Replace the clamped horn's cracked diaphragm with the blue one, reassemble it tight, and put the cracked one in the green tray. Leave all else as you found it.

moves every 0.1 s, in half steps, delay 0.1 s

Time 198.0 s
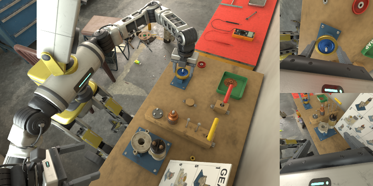C555 R451633284572558538560475424110e370659252 L535672394500600500592500461070e504626459

L502500498500534500490
L502500498500564500500
L502500498500588500500
L502500500500602500500
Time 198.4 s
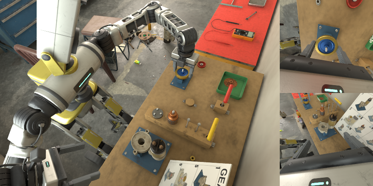C555 R451633284572558538560475424110e370659252 L535672394500600500580500440070e504627458

L502500500500606500500
L502500498500608500500e500498500
L502500498500608500500
L502500498500608500500
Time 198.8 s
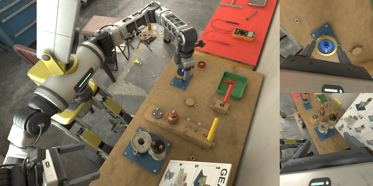C555 R451633284572558538560475424110e370659252 L535672394500600500514500401070e505627458

L502500498500608500500
L502500498498608500500
L502500498498606500500e497496504
L502500498498606500500
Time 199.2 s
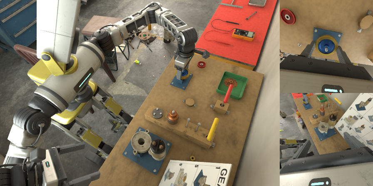C555 R451633284572558538560475424110e370659252 L535672394500600501438500421070e505628458

L502500498498608500500
L502500498498608500500
L502500498500608502500
L502500498500608502500
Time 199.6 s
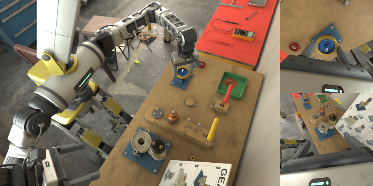C555 R451633284572558538560475424110e370659252 L535672394500600500401500490070e505628458

L502500498500608502500e500498500
L502500500500608502500
L502500500500606500500
L502500498500604500500
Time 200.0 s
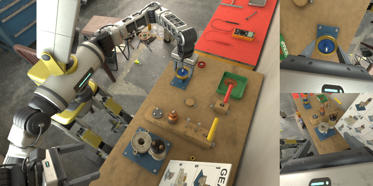C555 R451633284572558538560475424110e370659252 L535672394500600500424500565070e504628459

L502500498502592500500
L502500498502574500500
L502500500502552500500
L502500500500532500510
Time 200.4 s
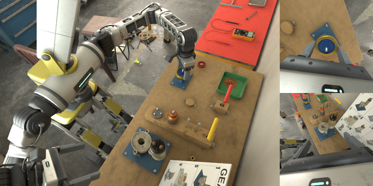C555 R451633284572558538560475424110e370659252 L535672394500600500482500598070e505629458

L502500500500516500500
hold
hold
hold
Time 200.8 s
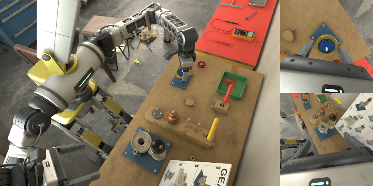C555 R451633284572558538560475424110e370659252 L535672394500600500497500600080e505629458

hold
L500500500502466500500e500490498
L500500500500432500500
L500500498500412498500
L500500500500400500500
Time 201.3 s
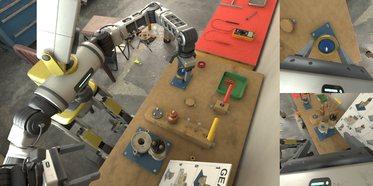C555 R451633284572558538560475424110e370659252 L535672394500600500464500593080e505628458

L500500500500394500500
L500500500500394500500
L500500500500394500500
L500500500500394500500e497494504
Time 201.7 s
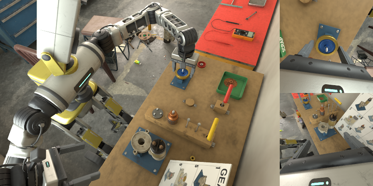C555 R451633284572558538560475424110e370659252 L535672394500600500408500540080e505628458

L500500500500394500500
L500500500500392498500
L500500500500392500500
L500500500500394500500
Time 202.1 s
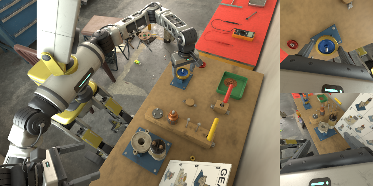C555 R451633284572558538560475424110e370659252 L535672394500600500408500461080e505628458

L500500500500394500500
L500500500500394500500e500494498
L500500500500394500500
L500500500500394500500
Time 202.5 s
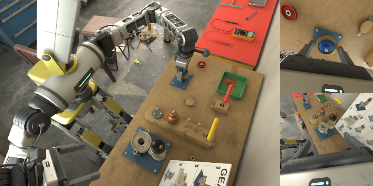C555 R451633284572558538560475424110e370659252 L535672394500600500464500407080e505627458

L500500500500394500500
L500500500500394500500
L500500500500392500500e500494498
L500500500500396500500
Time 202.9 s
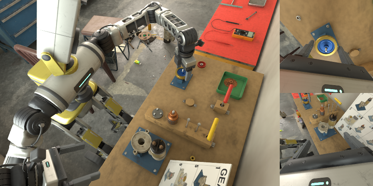C555 R451633284572558538560475424110e370659252 L535672394500600500543500409080e504627458

L500500500500410500500
L498502500502426500500
L500500500502448500500
L500500500500470500500
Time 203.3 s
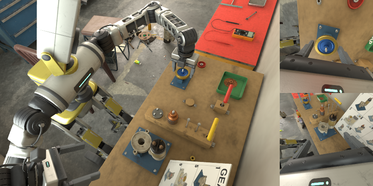C555 R451633284572558538560475424110e370659252 L535672394500600500588500452080e504627458

L500500500500486500500
hold
hold
L500500500500502500460
